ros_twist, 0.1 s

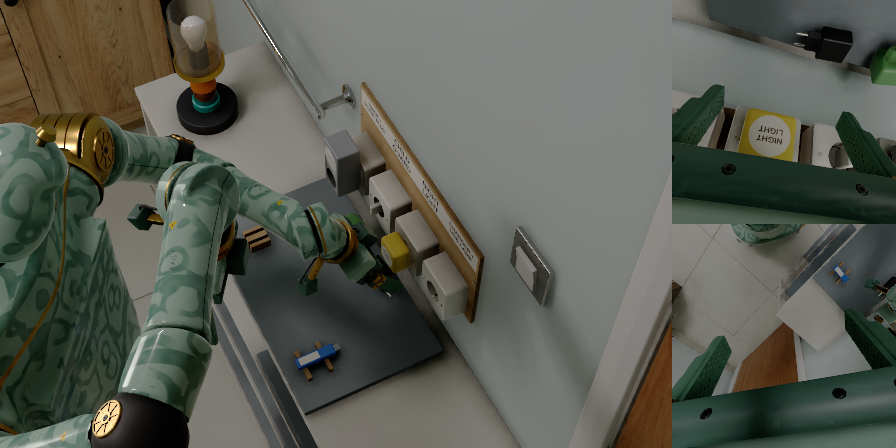R 281 47 1315, 0 0 -100, 0 100 0, 110. L 453 357 954, 45 34 -83, -60 80 0, 108. Base. Camera 548 -656 2507, -9 57 -82, 99 13 -2

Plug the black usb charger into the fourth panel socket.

right_twist: {linear: {x: 0.000, y: 0.000, z: 0.000}, angular: {x: 0.00, y: 0.00, z: 0.00}}
right_gripper: {position: 0.110}
left_twist: {linear: {x: -0.056, y: 0.040, z: -0.194}, angular: {x: 0.27, y: -0.27, z: 0.15}}
left_gripper: {position: 0.108}
cmd_vel: {linear: {x: 0.000, y: 0.000}, angular: {z: 0.00}}
